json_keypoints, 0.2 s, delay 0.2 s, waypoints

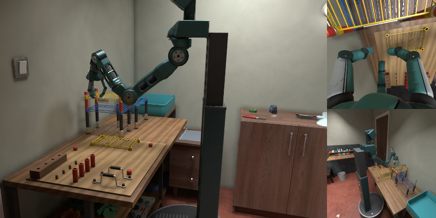R 554 -55 274, 2 -10 -100, -66 75 -8, 38, tips 0 -32 152, 22 13 151, -22 13 151. Base. Camera 17 1510 603, 9 -97 -24, -100 -9 2
{"arm": {"points": [552.0, -43.3, 393.2, 573.0, -76.6, 276.2, 534.7, -33.3, 271.4], "thumb": [0.0, -31.6, 151.9], "index": [21.8, 12.6, 151.5], "middle": [-21.8, 12.6, 151.5]}, "base": [0.0, 0.0, 0.000]}

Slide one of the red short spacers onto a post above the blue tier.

{"arm": {"points": [529.7, 45.7, 355.1, 554.6, 20.6, 236.8, 507.8, 55.1, 233.9], "thumb": [0.0, -30.0, 152.6], "index": [21.9, 13.1, 151.3], "middle": [-22.6, 12.5, 151.3]}}
